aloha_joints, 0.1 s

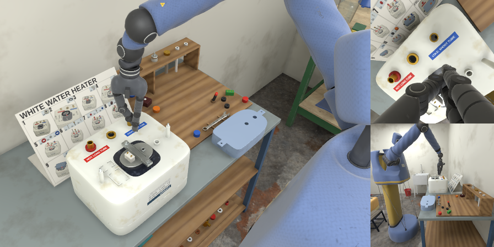R joints 124 15 -119 107 -56 26 -45, 704 58 293, -1 11 -99, -68 -73 -7, 0, tips 0 20 175, 15 28 192, -15 27 192. Torso joints 704. Base. Camera -12 527 1113, 50 -52 -70, -67 -74 7
[2.167, 0.270, -2.079, 1.867, -0.971, 0.461, -0.780, 0.00, 0.000, 0.020, 0.175, 0.015, 0.028, 0.192, -0.015, 0.027, 0.192, 0.704, 0.000, 0.000, 0.000]

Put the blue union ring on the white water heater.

[2.136, 0.335, -2.051, 1.880, -0.973, 0.418, -0.571, 0.00, 0.000, 0.045, 0.153, 0.015, 0.020, 0.191, -0.015, 0.016, 0.190, 0.705, 0.000, 0.000, 0.000]
